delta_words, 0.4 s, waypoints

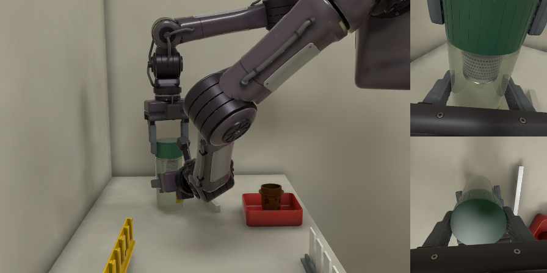R -94 257 1260, 0 100 0, 93 0 38, 69. L -97 347 1267, -42 27 86, 90 0 44, 68. Base. Camera 414, 0 18 98, 100 1 0

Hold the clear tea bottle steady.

R left 1 down 4 away 1 cw 1 open 13 L right 1 close 10 B500500500
